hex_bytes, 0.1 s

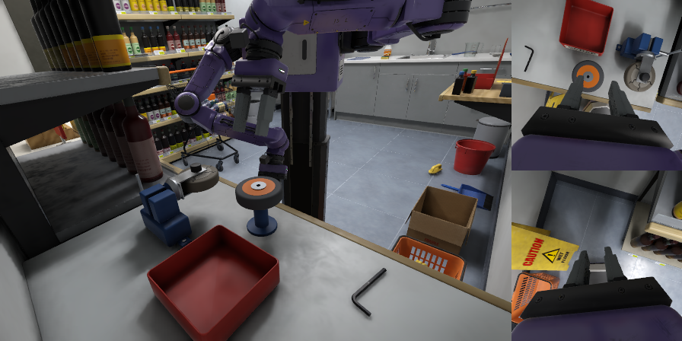R 11 495 745, -18 87 -47, -96 -5 28, 30. L -22 147 474, -26 91 -32, -78 0 63, 47. Base. Camera 1252, -4 45 89, 100 8 0

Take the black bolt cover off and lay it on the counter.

800800800800800800AF180080080080080080080380080075E
